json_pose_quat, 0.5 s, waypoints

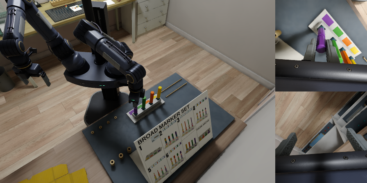R 390 -201 1077, 0 0 -100, 0 100 0, 110. L 418 321 1006, 0 0 -100, -100 9 0, 20. Base. Camera 905 366 1726, -62 -4 -78, -9 100 2
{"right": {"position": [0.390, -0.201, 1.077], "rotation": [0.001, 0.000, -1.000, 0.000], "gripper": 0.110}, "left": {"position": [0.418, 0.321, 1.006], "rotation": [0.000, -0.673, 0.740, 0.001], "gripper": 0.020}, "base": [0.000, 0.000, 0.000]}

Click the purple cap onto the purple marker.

{"left": {"position": [0.418, 0.321, 0.996], "gripper": 0.000}}
